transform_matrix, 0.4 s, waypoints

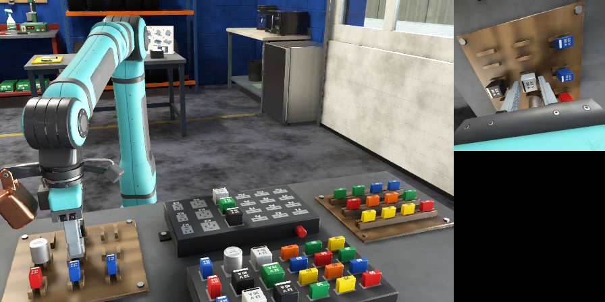R 601 -119 42, 0 1 -100, 100 7 0, 37. Camera 1283 1 460, -91 22 -36, 23 97 0
matrix: -0.074 0.997 -0.001 0.601 0.997 0.074 0.006 -0.119 0.006 -0.001 -1.000 0.042; gripper: 0.037

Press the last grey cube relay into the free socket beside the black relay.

matrix: -0.074 0.997 0.001 0.600 0.997 0.074 0.000 -0.119 0.000 0.001 -1.000 0.036
